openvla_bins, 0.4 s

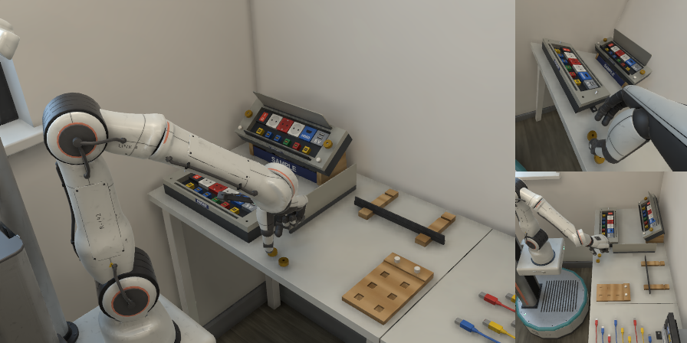R 35 167 1406, -2 82 57, 21 -56 80, 41, tips 21 35 177, 34 98 178, 9 98 178, -14 57 94, -30 55 84. Base. Camera 929, -8 -85 -52

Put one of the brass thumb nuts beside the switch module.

131 151 141 128 128 128 57 128 132 128 128 123 128 128 124 128 128 128 128 128 128 128 128 128 128
